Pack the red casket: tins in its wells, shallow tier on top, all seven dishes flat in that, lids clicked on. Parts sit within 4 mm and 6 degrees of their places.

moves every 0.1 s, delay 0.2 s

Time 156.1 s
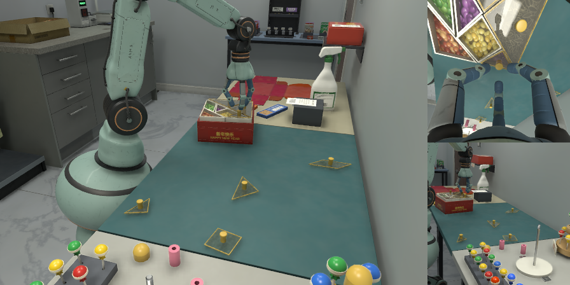C526 R528593523501600499592499460035t500474647i522513646m478513647e455496492

R493500444500498500500
R492500436500498500500
R492500434499498500500
R492500432499498500500
R492501432499498501500
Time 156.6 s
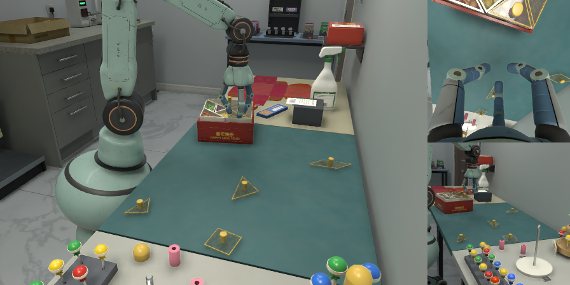C526 R524591496501600500593499463036t500474647i522513646m478513647e444494490

R492501432499498501500
R492500431499498500500
R492500431499498500500
R492501431498498500500
R492501432498498500500
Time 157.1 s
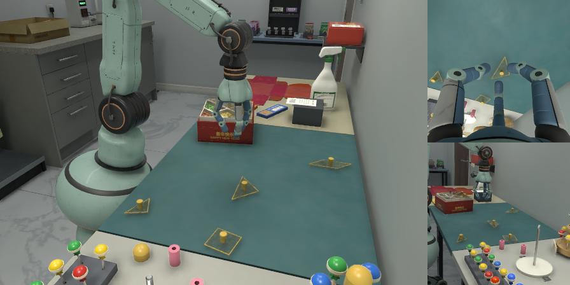C526 R519591460501600501594499466036t500474647i522513646m478513647e445495495

R492503431499498501500
R493512432499498501500
R493523432499498500500
R492533432499498500500
R492540433499498500500
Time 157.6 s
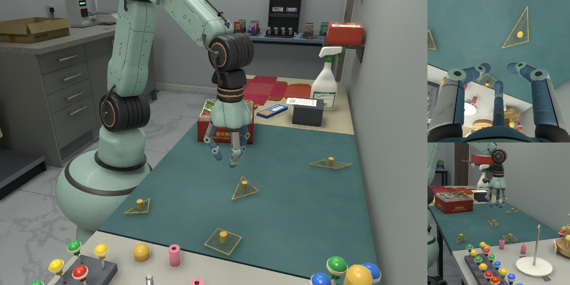C526 R514595423501600501595499470036t500474647i522513646m478513647e459497486

R494541443499498500500
R495537455
R497525472
R499514486
hold
